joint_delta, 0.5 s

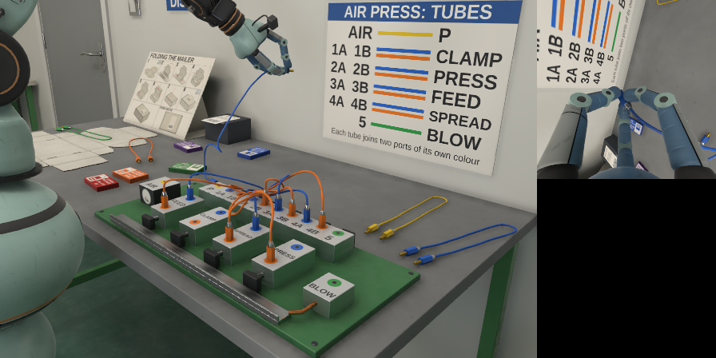R joints 9 17 111 93 -18 104, 587 -171 274, 61 -42 -67, -56 37 -74, 12, tips 0 -18 147, 9 -1 142, -14 4 145. Torso joints 292. Base. Camera -382 -778 406, 78 52 -34, 55 -83 0

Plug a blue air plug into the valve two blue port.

R556634408543441551488t500502499i485498492m515496492 B500500500
